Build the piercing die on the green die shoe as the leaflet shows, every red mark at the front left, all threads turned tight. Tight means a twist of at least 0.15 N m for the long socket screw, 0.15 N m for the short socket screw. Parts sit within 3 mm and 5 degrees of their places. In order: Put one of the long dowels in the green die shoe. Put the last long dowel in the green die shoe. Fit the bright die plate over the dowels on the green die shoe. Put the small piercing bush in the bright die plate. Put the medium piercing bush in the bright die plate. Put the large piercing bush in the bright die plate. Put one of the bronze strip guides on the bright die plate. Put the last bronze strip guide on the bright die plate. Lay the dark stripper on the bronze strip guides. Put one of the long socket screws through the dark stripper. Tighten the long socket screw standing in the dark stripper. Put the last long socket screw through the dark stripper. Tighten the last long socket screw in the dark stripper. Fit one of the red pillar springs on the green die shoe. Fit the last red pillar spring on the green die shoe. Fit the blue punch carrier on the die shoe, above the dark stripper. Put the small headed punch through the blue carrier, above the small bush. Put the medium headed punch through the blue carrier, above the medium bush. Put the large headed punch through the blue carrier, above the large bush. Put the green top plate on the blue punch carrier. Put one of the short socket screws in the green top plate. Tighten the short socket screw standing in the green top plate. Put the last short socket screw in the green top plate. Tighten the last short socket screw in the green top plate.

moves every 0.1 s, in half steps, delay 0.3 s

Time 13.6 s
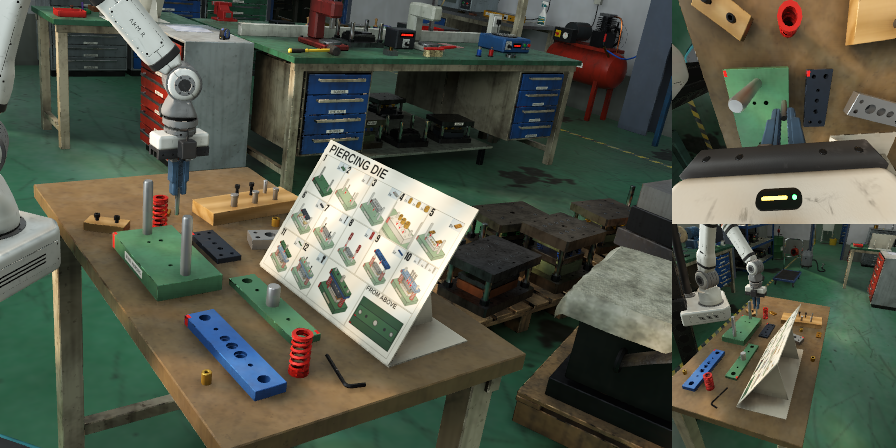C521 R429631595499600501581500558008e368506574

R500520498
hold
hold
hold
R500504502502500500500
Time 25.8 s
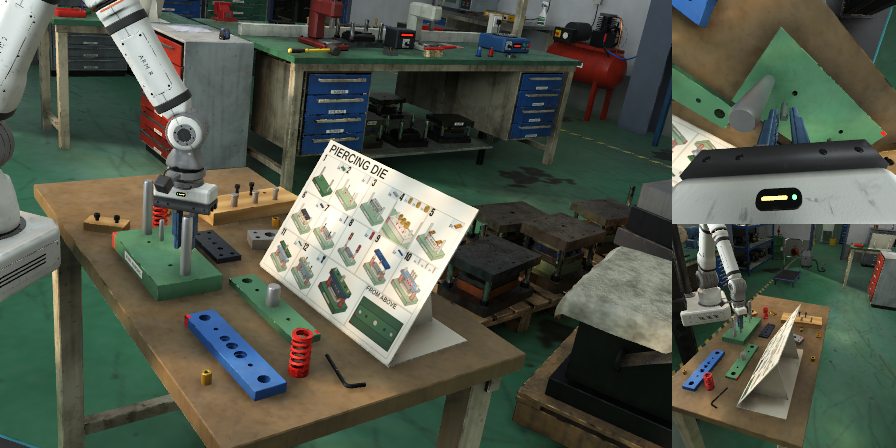C521 R442645566500600499402501519020e386512567

R500490500
R500476500
R506462508500504500500
R519458525500508500500
R535468543500516500540
R548484557500526502540
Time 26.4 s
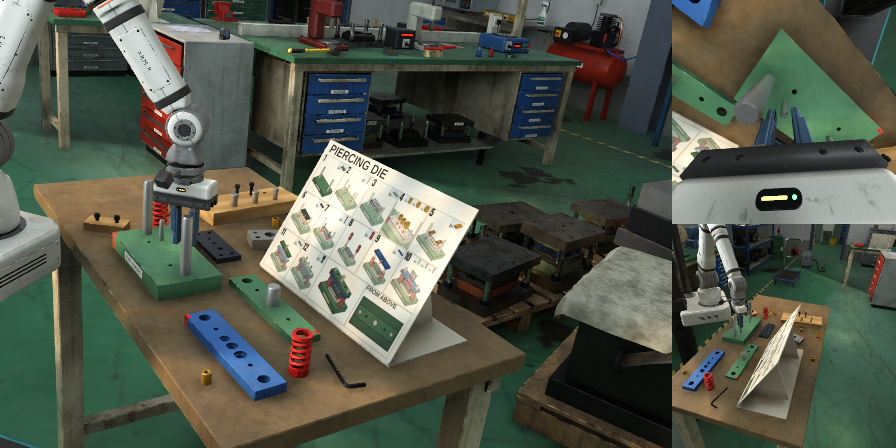C521 R443640567500600499402501521020e382510567

R552496564500532502540
R550500561500536500540
R546500557502536498540
R543500553502534500535
R543500551502534500500
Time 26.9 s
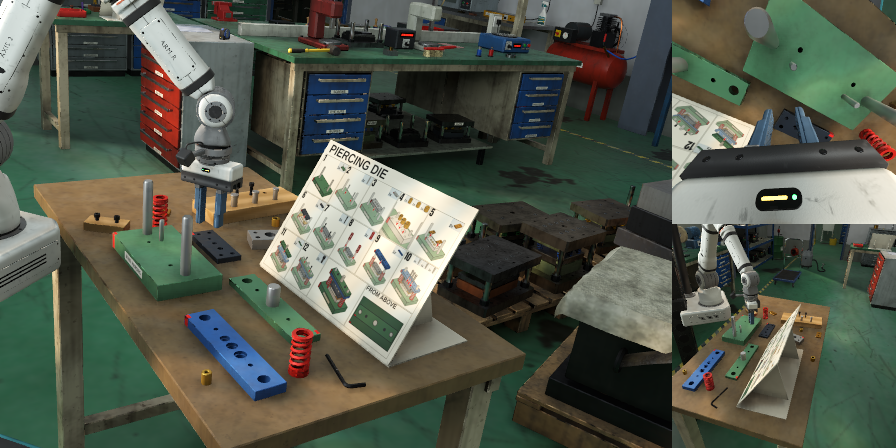C521 R456636582499600498412500547044e388513573

R543500551500536500500
R541498551500536500500
R541500551502534500500
R543500551502534498500
R545500553500534498500
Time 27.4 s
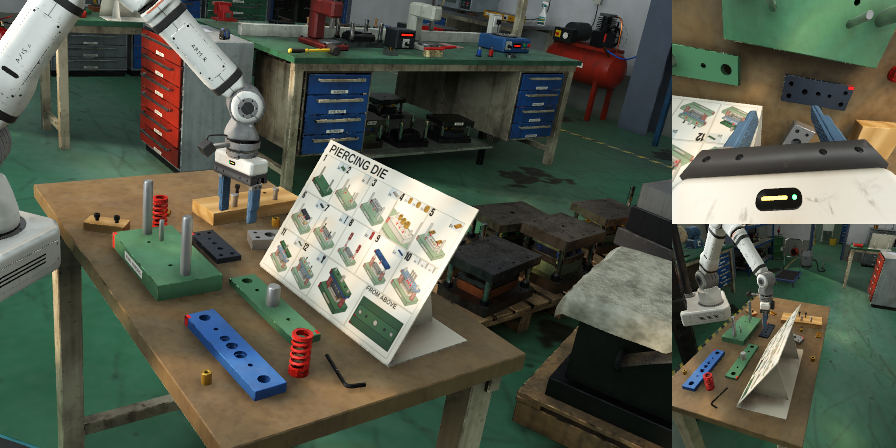C521 R467636595499600499429500571074e396518579

R546498557500534500500
R548500559502536500500
R550510561502532500500
R550526561500528500500
R541544549500520498500
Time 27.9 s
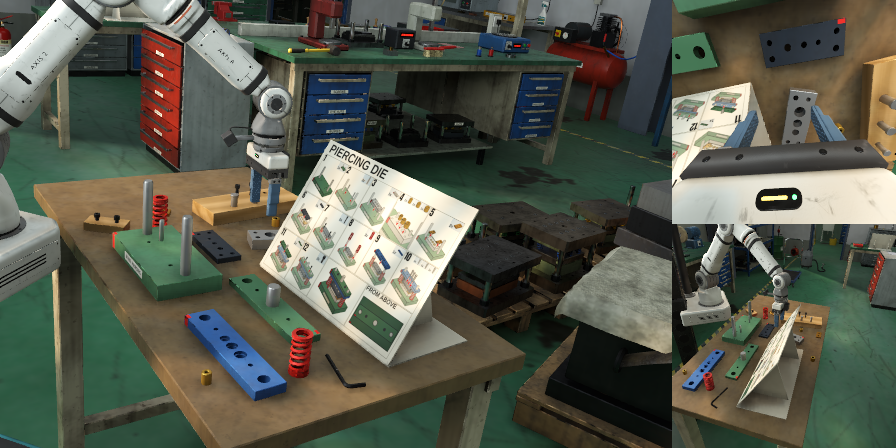C521 R480636612499600500459500591074e405526587

R521558525
R506554506
R502542502
R500526500500500500500
hold
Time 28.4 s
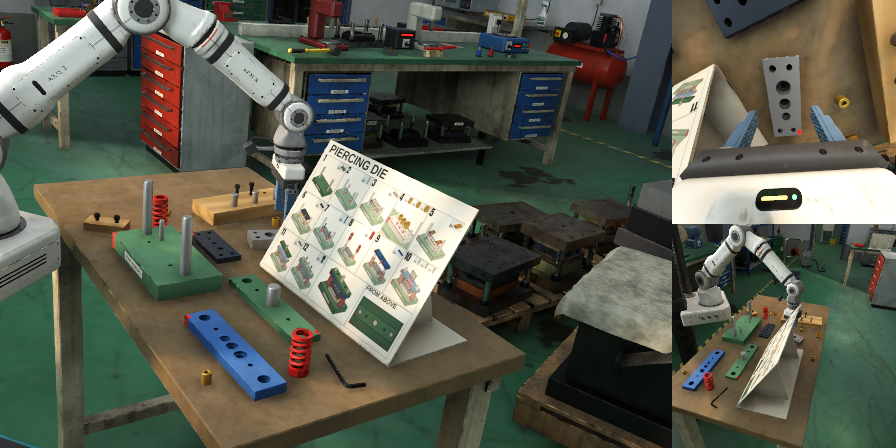C521 R487647620499600499470500595074e415537593

hold
R500500500
hold
R500506500
R498516500
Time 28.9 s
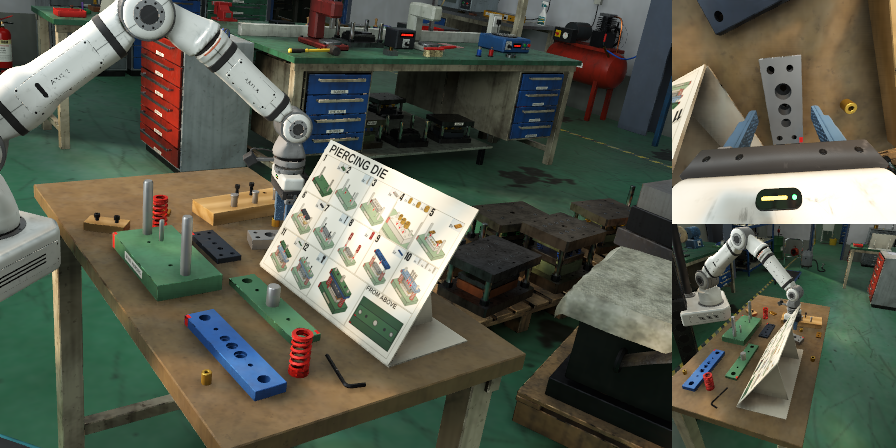C521 R487651620499600499470500595074e416538594

R498528500
R500534500
R500532500
R500526500
R500518500
